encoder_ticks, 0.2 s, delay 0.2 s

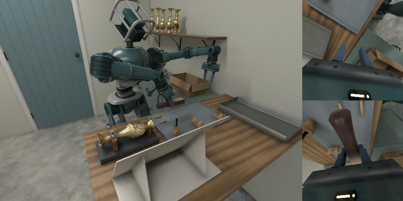R joints 108 24 -109 119 -93 47 21, 376 36 962, 15 43 -89, -97 24 -5, 38. L joints 108 78 -95 103 98 -102 -60, 403 418 1033, 0 -2 -100, -100 -8 0, 42. Torso joints 377. Base. Camera 861 -568 1379, -65 60 -46, 67 74 2
3276,2326,806,3405,985,2587,2283,38,3279,2938,971,3215,3162,892,1362,42,377,0,0,2048

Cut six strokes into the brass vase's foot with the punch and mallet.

3375,2522,831,3507,1108,2656,2144,1,3209,2889,992,3243,3276,1046,1445,42,377,0,0,2048
